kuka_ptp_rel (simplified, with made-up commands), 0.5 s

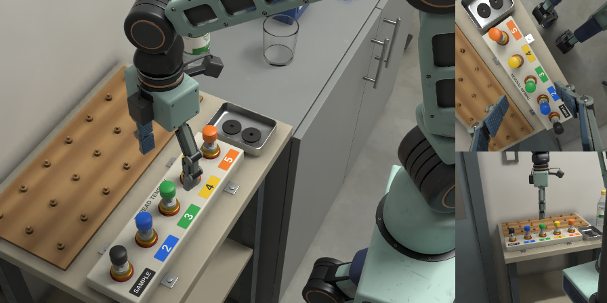R joints -38 10 -29 110 6 61 121, 434 85 154, 0 0 -100, -91 42 0, 93. Torso joints 310. Camera 115 690 961, 22 -62 -76, -94 -35 1

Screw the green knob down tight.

PTP_REL {A1 4.16, A2 -6.25, A3 4.69, A4 -0.54, A5 -3.91, A6 5.44, A7 -52.02}
GRIP(100.5)
